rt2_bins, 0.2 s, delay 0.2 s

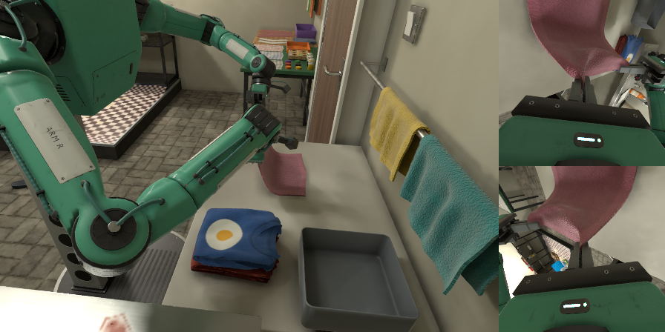R 491 2 134, -17 66 -73, 8 -73 -68, 3. L 494 188 135, -3 -68 -74, -1 -74 68, 5. Base. Camera 561 -734 571, -8 83 -55, 99 11 3

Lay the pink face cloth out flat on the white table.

0 118 128 111 129 128 128 255 118 128 111 127 128 128 255 128 128 128
